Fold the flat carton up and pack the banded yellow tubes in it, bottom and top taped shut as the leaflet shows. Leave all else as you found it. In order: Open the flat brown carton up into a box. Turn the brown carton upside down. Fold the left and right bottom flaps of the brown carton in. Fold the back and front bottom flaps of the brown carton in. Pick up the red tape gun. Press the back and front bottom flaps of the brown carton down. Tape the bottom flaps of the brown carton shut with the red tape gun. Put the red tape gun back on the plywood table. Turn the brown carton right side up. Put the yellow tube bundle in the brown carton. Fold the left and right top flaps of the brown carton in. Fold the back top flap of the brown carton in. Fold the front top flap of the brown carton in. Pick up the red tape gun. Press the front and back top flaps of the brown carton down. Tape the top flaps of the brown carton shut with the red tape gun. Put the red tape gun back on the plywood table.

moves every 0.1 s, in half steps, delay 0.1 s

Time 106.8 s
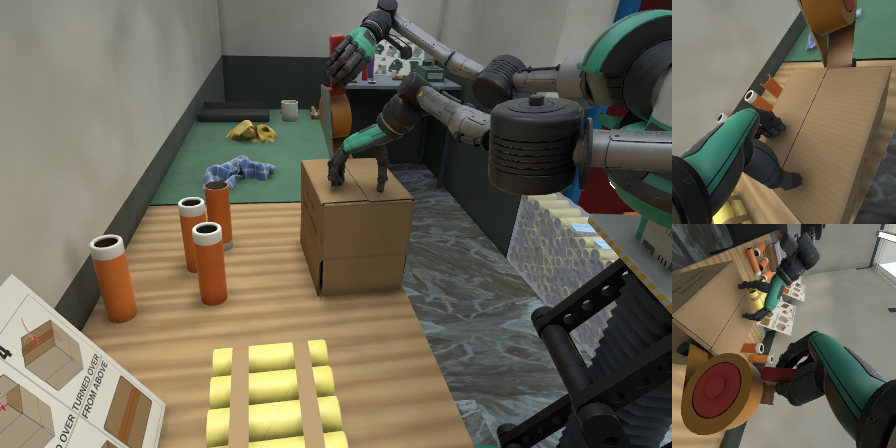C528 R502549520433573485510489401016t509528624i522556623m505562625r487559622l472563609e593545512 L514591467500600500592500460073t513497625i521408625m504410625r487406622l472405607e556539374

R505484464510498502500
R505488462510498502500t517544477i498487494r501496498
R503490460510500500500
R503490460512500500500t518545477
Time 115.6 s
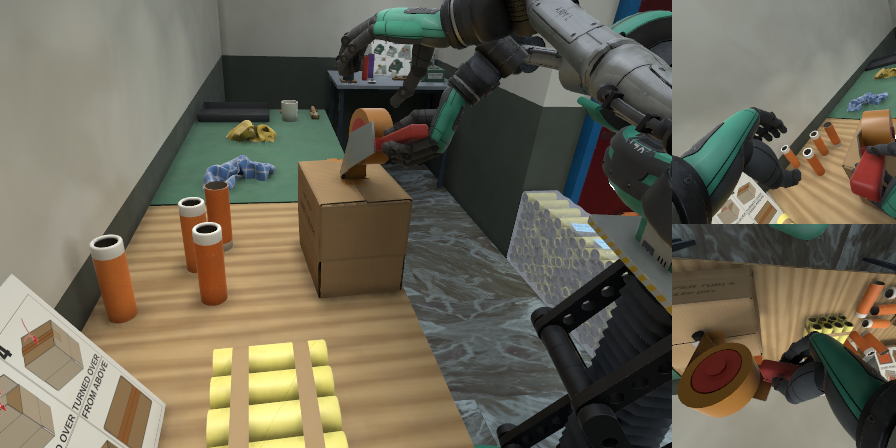C528 R526561443410531530515588454016t517532624i520563625m503563625r487558622l472559608e593528514 L513530413465586536578548460062t515492624i521414625m504414625r488414622l473412609e557521303

hold
R502500500496500500500
Rt502538481 L502498500
R500500500
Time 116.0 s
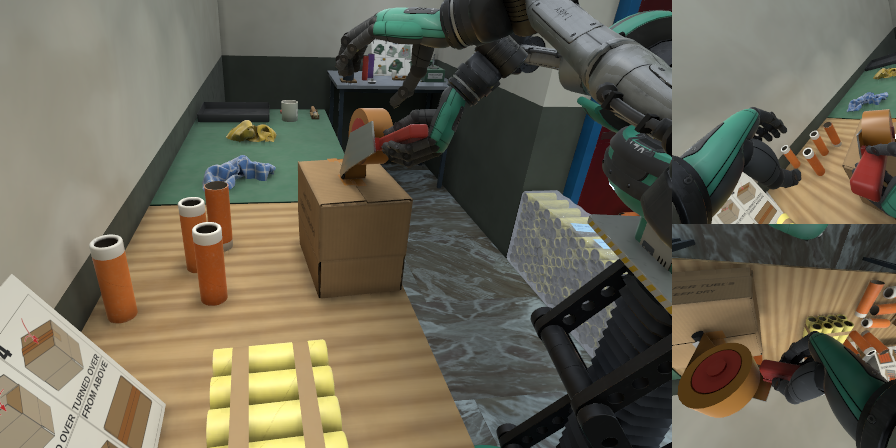C528 R526561443410531530515587454016t517532624i520562625m503563625r487558622l472559608e593528514 L513530413465586536578548460062t515492624i521414625m504414625r488414622l473412609e557521303

hold
hold
hold
R490496506496506496500t501538481m502488494
R476492513492510494500
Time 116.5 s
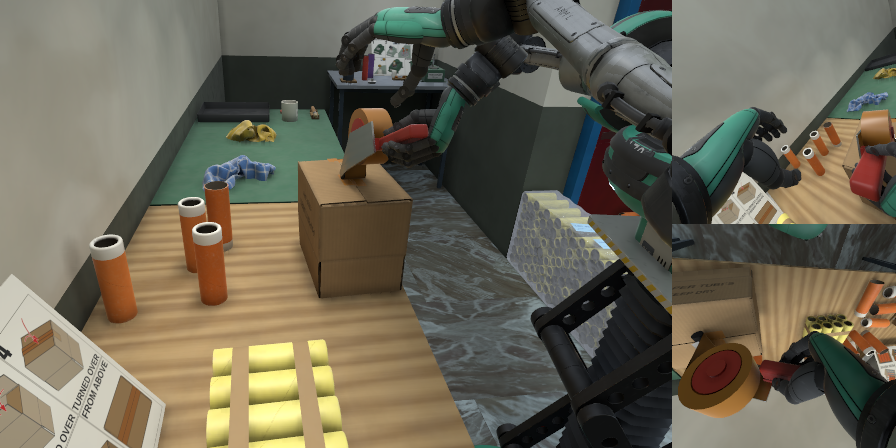C528 R526561443410532530515587453016t517532624i520562625m503563625r487558622l472559608e593528514 L513530413465586536578548460062t515492624i521414625m504414625r488414622l473412609e557521303

R463486523488516492500
R459482533484518492500
R465480545482514492500
R473480555482506494500
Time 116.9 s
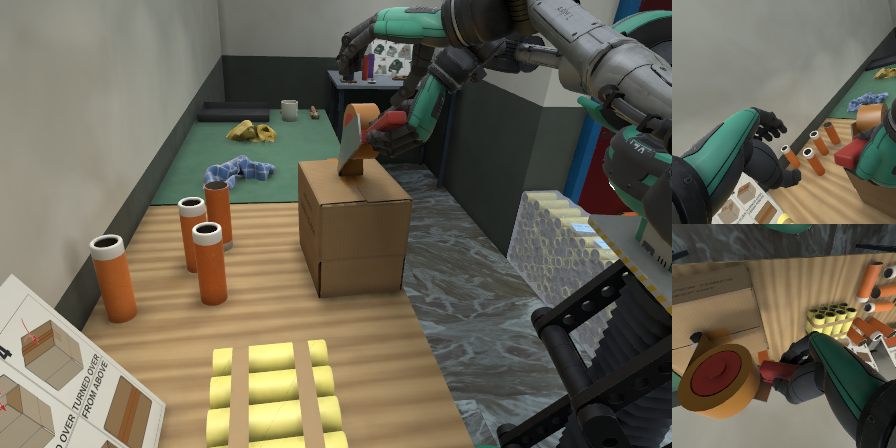C528 R518558448416538538513583445016t516532624i520562625m504563625r487558622l472559608e592528514 L513530413465586536578548460062t515492624i521414625m504414625r488414622l473412609e557521303

R481478560482502494500
R483478562482502496500
R483480560482502496500
R483484560484502496500
